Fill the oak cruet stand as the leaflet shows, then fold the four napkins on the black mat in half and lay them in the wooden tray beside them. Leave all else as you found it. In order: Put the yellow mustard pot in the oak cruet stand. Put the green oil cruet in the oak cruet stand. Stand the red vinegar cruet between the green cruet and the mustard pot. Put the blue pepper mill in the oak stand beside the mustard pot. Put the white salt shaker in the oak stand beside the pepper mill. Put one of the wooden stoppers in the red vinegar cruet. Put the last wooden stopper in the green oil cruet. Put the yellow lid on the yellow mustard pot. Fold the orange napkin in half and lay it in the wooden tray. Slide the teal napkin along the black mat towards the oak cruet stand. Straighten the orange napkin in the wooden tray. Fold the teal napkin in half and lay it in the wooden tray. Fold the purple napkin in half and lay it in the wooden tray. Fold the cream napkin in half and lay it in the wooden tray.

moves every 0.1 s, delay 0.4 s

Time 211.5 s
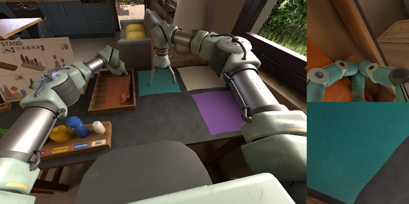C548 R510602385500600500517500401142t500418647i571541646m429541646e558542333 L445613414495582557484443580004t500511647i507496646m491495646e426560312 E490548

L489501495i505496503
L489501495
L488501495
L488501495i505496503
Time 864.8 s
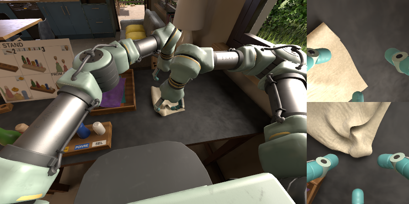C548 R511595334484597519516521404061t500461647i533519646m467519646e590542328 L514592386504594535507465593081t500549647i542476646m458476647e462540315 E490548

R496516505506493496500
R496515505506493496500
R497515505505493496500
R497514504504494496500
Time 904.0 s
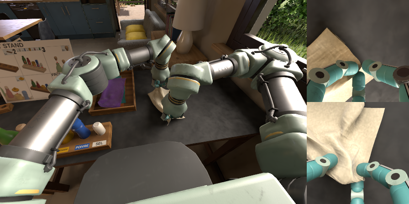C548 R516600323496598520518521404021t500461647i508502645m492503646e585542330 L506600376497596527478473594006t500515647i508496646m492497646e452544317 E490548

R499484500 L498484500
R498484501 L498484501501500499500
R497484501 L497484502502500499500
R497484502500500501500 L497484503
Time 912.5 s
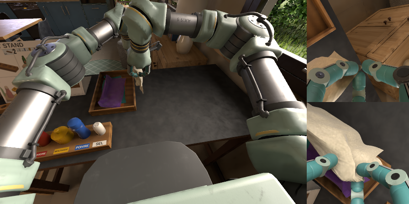C548 R481572360484593534513536408021t500461647i508502645m492503646e560526333 L471572414504579561475442578006t500515647i508496646m492497646e438537316 E490548

R500499499 L499500497
R500501499 L499501497
R499504499 L499504498
R499508498 L498507498
R498511498 L498510498500500499500
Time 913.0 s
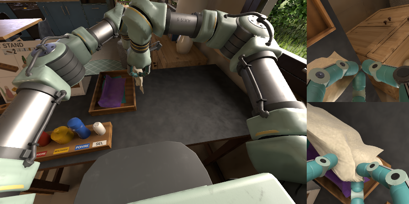C548 R481572360484593534513536408021t500461647i508502645m492503646e560526333 L471572414504579561475442578006t500515647i508496646m492497646e438537316 E490548

R498513498 L497512497
R497513498 L497512497499500499500
R497513498 L498512497
R497513498 L498513498499500499500
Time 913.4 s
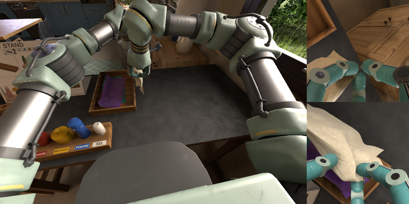C548 R481574360484593534513536408021t500461647i508502645m492503646e560528333 L471574414504579561475442578006t500515647i508496646m492497646e437538316 E490548

R497514498 L497513498
R496513498 L495512497
R494510498 L493509497
R491506498 L491506496
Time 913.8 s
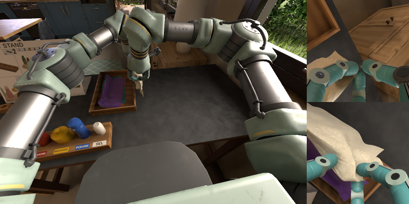C548 R480578359484593534513536408021t500461647i508502645m492503646e559531334 L470578414505580560475443578006t500515647i508496646m492497646e435541316 E490548

R489504497500500501500 L489504496500500501500e495509500
R487502496501500502500 L487502495
R486501496 L486501495
R486500496501500502500 L485500496500500501500
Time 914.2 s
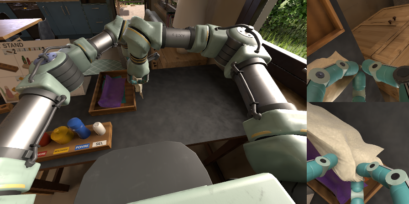C548 R479583359484593534513536408021t500461647i508502645m492503646e557533335 L469582414506580560474443578006t500515647i508496646m492497646e433543316 E490548

R486500497 L485500496500500502500
R486501497500501502500 L486501496
R486501497 L486501496500500502500
R488502496501500502500 L488502496
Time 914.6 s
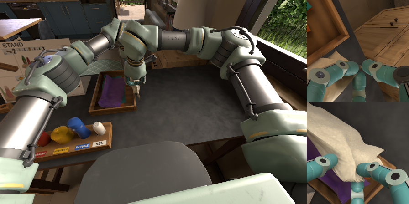C548 R475584358483592534513536408021t500461647i508502645m492503646e554534335 L465583413505580560475443578006t500515647i508496646m492497646e429545315 E490548

R489503496501500502500 L488503496499500502500
R489504496501500502500 L489504496
R489504497501500502500 L490504496
R490504497501500502500 L490504496500500502500
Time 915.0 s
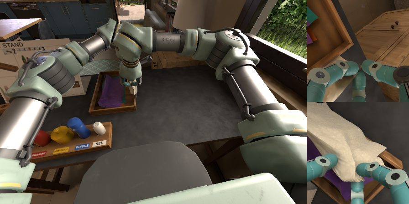C548 R470584358481592534511537408021t500461647i508502645m492503646e551535335 L460584412503580560476443578006t500515647i508497646m492497646e426545315 E490548

R490504497501500502500 L490504497
R490505497 L490504497500500502500
R491505497500500502500 L490504497499500502500
R491505497500500502500 L491504497
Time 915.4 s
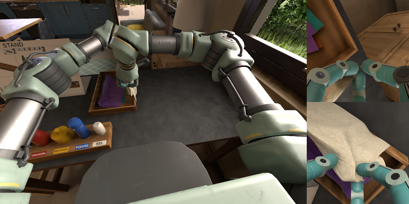C548 R467586357479591535511538408021t500461647i508502645m492503646e548537336 L457585412502581559477443579006t500515647i508497646m492497646e423545314 E490548

R492504498501500502500 L491504497499500502500
R492504498501500502500 L492504497i496501498
R492504498501500502500 L492504496499500502500
R492504497 L492504496
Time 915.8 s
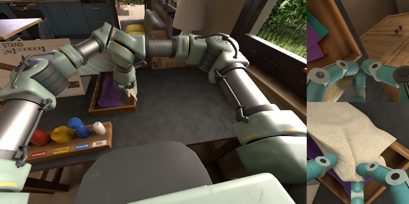C548 R463588356478591536510538408021t500461647i508502645m492503646e546539336 L453587411500581559478443579006t500515647i508497646m492497646e421546314 E490548

R493503497501501502500 L493503497
R495502498 L495502497499500501500
R497501498 L497501498
hold
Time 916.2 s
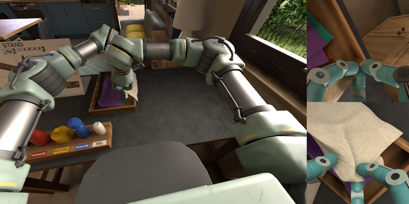C548 R460589356476590536509539408021t500461647i508502645m492503646e545541336 L451589411499582558479443580005t500515647i508497646m492497646e420547313 E490548

hold
hold
hold
hold
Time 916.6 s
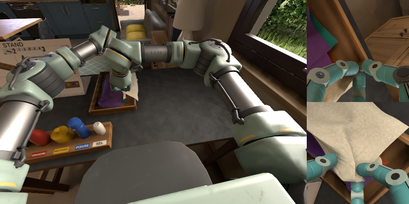C548 R459590355475589537508540409021t500461647i508502645m492503646e544541336 L449590410498582557480444580005t500515647i508497646m492497646e419547313 E490548

L501498499
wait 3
R502499499 L502498498
R503498500 L503497499
R506496500499500499500 L506496499501500499500
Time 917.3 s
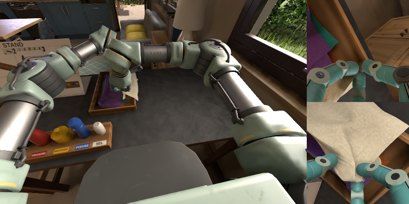C548 R459590355475589537508540409021t500461647i508502645m492503646e544541336 L449590411498582557480444580005t500515647i508497646m492497646e420547313 E490548

R509495500 L509495500
R511493501499499498500 L511494500
R513493501 L513493500501500498500
R514492501499499498500 L514492500
R515492501499500498500 L515492500501500498500
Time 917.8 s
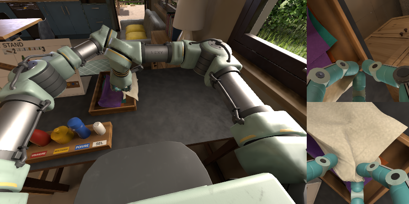C548 R460590356475590536508539408021t500461647i508502645m492503646e545541336 L450590411499582557480444580005t500515647i508497646m492497646e420547313 E490548

R515491501499500498500 L516492500501500498500
R515492501499500498500 L515492500501500498500
R515493501499500498500 L515493500501500498500
R516493501499500498500 L515493500501500498500
